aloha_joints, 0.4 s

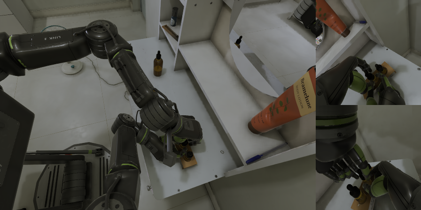R joints 88 -1 -121 89 -145 104 23, 567 -20 38, 87 14 -47, 16 -99 0, 7, tips 16 33 123, 16 65 125, 7 45 63, -10 43 56, -22 42 51. L joints 90 13 -93 84 55 -74 72, 572 -20 72, -1 0 -100, -100 8 1, 26, tips 15 -26 124, 23 -67 125, 7 -68 125, -10 -40 65, -22 -39 59. Torso joints 281. Base. Camera 428 -161 594, 13 50 -86, 98 -19 4
[1.563, 0.229, -1.622, 1.462, 0.966, -1.283, 1.264, 0.27, 0.015, -0.026, 0.124, 0.023, -0.067, 0.125, 0.007, -0.068, 0.125, -0.010, -0.040, 0.065, -0.022, -0.039, 0.059, 1.535, -0.015, -2.103, 1.552, -2.538, 1.811, 0.409, 0.07, 0.016, 0.033, 0.123, 0.016, 0.065, 0.125, 0.007, 0.045, 0.063, -0.010, 0.043, 0.056, -0.022, 0.042, 0.051, 0.281, 0.000, 0.000, 0.000]

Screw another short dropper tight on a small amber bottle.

[1.556, -0.077, -1.608, 1.088, 0.979, -1.781, 1.921, 0.25, 0.015, -0.028, 0.124, 0.023, -0.065, 0.125, 0.007, -0.066, 0.125, -0.010, -0.040, 0.066, -0.021, -0.039, 0.060, 1.536, -0.014, -2.103, 1.553, -2.534, 1.808, 0.405, 0.00, 0.020, 0.074, 0.100, 0.025, 0.019, 0.097, 0.007, 0.044, 0.063, -0.010, 0.044, 0.055, -0.021, 0.041, 0.052, 0.279, 0.000, 0.000, 0.000]
